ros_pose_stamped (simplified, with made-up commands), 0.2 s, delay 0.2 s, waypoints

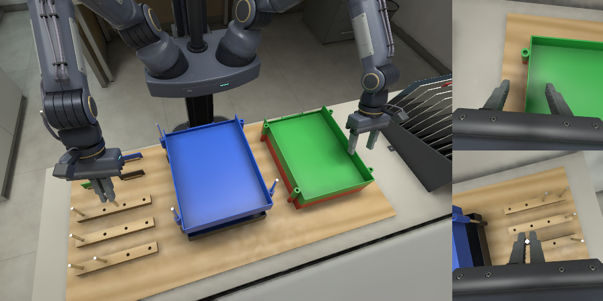R 591 -351 204, 42 -7 -90, -15 -99 0, 6. L 600 392 127, 42 0 -91, 0 -100 0, 60. Base. Camera 861 -148 749, -50 17 -85, 28 96 3
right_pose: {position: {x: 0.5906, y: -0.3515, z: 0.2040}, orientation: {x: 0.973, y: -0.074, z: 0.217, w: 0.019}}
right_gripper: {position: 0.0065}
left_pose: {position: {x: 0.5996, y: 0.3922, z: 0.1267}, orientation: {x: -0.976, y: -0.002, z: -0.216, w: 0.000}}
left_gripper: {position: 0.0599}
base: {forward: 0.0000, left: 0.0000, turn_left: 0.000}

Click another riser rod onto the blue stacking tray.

right_pose: {position: {x: 0.5552, y: -0.2579, z: 0.2340}, orientation: {x: 0.977, y: -0.004, z: 0.215, w: 0.002}}
right_gripper: {position: 0.0005}
left_pose: {position: {x: 0.5997, y: 0.3927, z: 0.1264}, orientation: {x: -0.978, y: -0.002, z: -0.211, w: 0.000}}
base: {forward: 0.0003, left: 0.0007, turn_left: 0.000}
